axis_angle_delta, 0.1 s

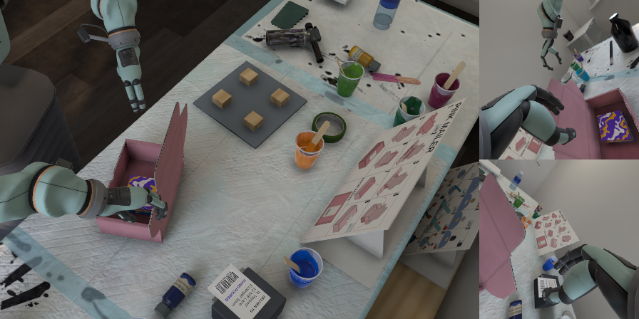R 547 -241 283, 19 9 -98, 89 41 21, 36, tips 13 15 105, 18 63 105, 3 63 105. L 435 17 282, 12 -16 -98, -56 80 -20, 36, tips 13 -15 104, 17 -63 105, 4 -63 105. Base. Camera 776 -627 1089, -9 56 -82, 97 22 5

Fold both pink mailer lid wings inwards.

right position: 0.2 0.3 0.0; rotation: -0.98 0.18 -0.07 0.2; gripper: 3.6; thumb: 0.0 0.0 0.0; index: 0.0 0.0 0.0
left position: 0.2 0.3 -0.1; rotation: -0.88 0.47 -0.06 0.2; gripper: 3.6; thumb: 0.0 0.0 0.0; index: 0.0 0.0 0.0; middle: 0.0 0.0 0.0
base: -0.1 -2.7 3.1
